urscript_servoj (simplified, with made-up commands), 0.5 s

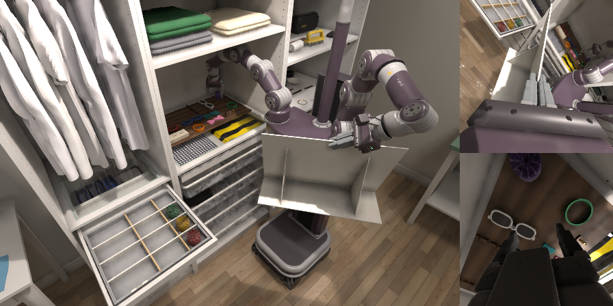R joints 87 47 14 62 -6 52 51, 67 -731 155, -7 -10 -99, -71 70 -2, 79. L joints 50 -7 26 83 -138 -105 -89, 327 284 462, 23 -72 -65, -70 -59 40, 7. Torso joints 803. Base. Camera 966 604 959, -47 -62 -63, -78 62 -4
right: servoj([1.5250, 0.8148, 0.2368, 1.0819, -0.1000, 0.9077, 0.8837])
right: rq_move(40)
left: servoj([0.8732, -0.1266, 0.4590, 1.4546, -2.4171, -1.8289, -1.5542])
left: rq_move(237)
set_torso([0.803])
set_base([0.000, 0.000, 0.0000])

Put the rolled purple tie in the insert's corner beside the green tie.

right: servoj([1.5221, 0.8008, 0.2426, 1.0960, -0.1023, 0.9001, 0.8885])
left: servoj([0.8767, -0.1115, 0.4573, 1.4431, -2.4163, -1.8345, -1.5540])
left: rq_move(255)
set_base([-0.078, -0.071, 0.0022])
